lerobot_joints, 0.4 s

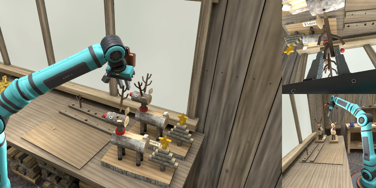R joints 44 7 61 18 97 -50, 589 -406 415, 39 6 -92, -18 98 -1, 25. Base. Camera -168 -979 930, 73 47 -50, 55 -84 1
{"j1.pos": 43.5, "j2.pos": 6.8, "j3.pos": 61.0, "j4.pos": 18.3, "j5.pos": 97.1, "j6.pos": -49.6, "grip.pos": 22, "forward.pos": 0.0, "left.pos": 0.0, "turn_left.pos": 0.0}

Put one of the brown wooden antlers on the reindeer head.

{"j1.pos": 43.5, "j2.pos": 6.3, "j3.pos": 62.5, "j4.pos": 17.4, "j5.pos": 96.2, "j6.pos": -49.3, "grip.pos": 0, "forward.pos": 0.0, "left.pos": 0.1, "turn_left.pos": 0.0}
